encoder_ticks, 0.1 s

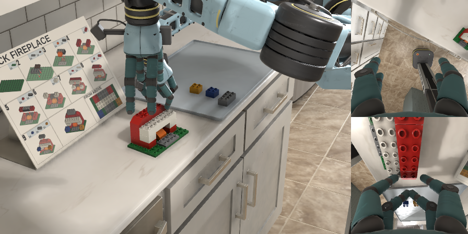R joints 69 33 -86 84 -110 98 -99, 480 -199 1008, -13 -26 -96, 87 -49 2, 41, tips 19 -29 131, 19 29 131, -19 4 130, -19 -5 130. L joints 124 61 -108 103 108 -99 130, 452 291 1274, 0 0 -100, 0 -100 0, 112, tips 19 66 131, 19 -66 131, -19 -66 131, -19 66 131. Torso joints 873. Base. Camera 315 1206 1726, 8 -87 -48, -100 -8 -1
2834,2421,1071,3007,791,3158,927,41,19,-29,131,19,29,131,-19,4,130,-19,-5,130,3462,2746,821,3218,3281,926,3532,112,19,66,131,19,-66,131,-19,-66,131,-19,66,131,873,0,0,2048

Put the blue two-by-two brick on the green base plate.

2844,2495,1085,3092,808,3174,932,42,19,-29,131,19,29,131,-19,-31,103,-19,31,103,3462,2746,821,3219,3281,926,3534,112,19,66,131,19,-66,131,-19,-66,131,-19,66,131,873,0,0,2048
